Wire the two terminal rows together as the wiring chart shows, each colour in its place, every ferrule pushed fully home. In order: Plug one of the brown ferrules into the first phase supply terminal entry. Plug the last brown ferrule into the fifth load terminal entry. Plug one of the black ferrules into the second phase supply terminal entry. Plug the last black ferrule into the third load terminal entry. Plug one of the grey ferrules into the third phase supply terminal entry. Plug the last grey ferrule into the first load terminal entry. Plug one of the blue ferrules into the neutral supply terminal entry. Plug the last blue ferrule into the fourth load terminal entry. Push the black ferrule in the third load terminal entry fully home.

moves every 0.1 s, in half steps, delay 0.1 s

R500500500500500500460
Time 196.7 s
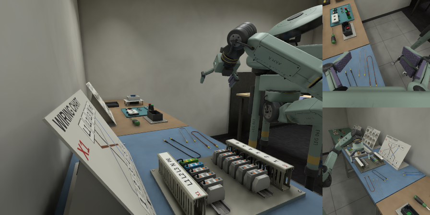C512 R563510439493565576600508502120e629524355

R500500498496500501460
R499502496488498502460
R496504490476496504460
R493508483461492509460
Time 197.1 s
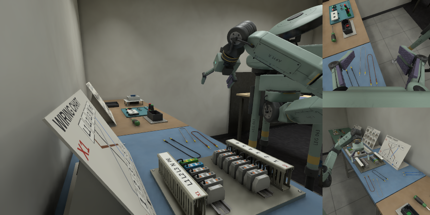C512 R563510438491572569599510502099e630520356

R488512478452488514460
R487516472446484517460
R487518470445484520460e518444523
R486522468443484522460e512454522
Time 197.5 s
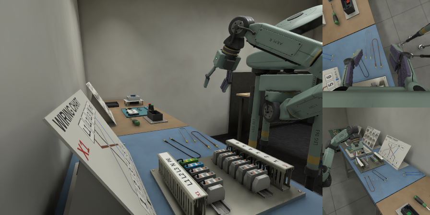C512 R560514432476590535597524506062e635506361

R484528468447484521460e505470515
R486534464449484521463e500484510
R483544460460484515500e505494503
R480558455475486508500
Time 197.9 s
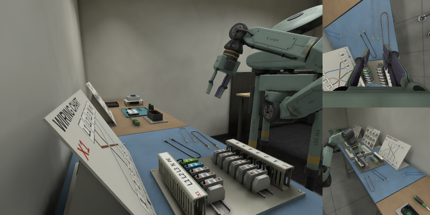C512 R557521424461592498592539506026e636501364

R480570453489490496500
R482580452501490482500
R482590456509490470500
R485592460510492466500
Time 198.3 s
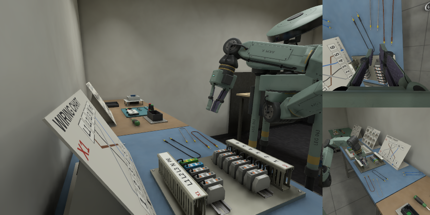C512 R552538414472596493595529512016e635506361

R488590464510492464500
R489582469508492466500
R492566479506494475500
R496544487503496483500
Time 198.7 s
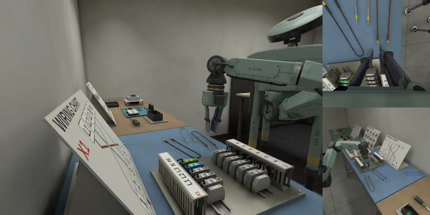C512 R550556408496600499598504519016e627512360

R499522494503498491500
R500506498
hold
hold
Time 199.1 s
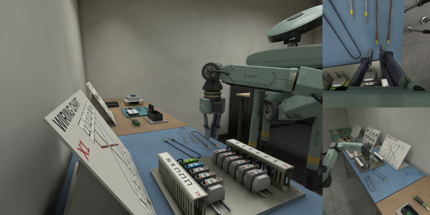C512 R550559407500600500598500519016e626513359

R500500502
R499506506
R498514513500498500500
R497526521
R496534527500498500500
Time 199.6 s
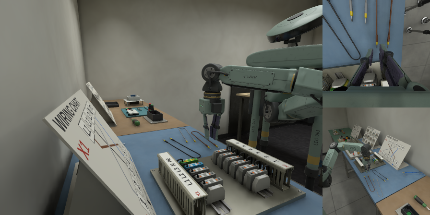C512 R550562409500600500598500520016e624514360

R495538527
R496536525500498500500
R499528516
R499516508
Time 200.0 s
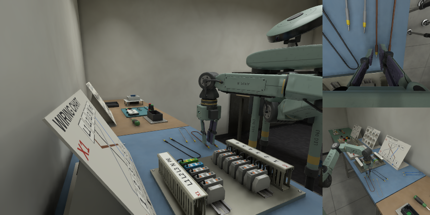C512 R549569414500600500598500522016e620516360

hold
R500502500
hold
R500500500
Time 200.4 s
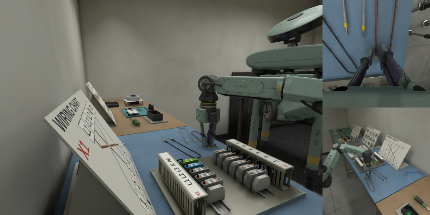C512 R549571415500600500598500522016e620516360

hold
R500502500
R500506500
R500508500
R500508500
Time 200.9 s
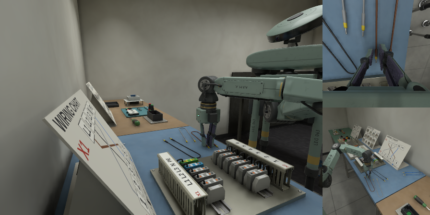C512 R549572415500600500598500522016e620516360

R500506500
R500500500
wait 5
R500502500500500500484
hold
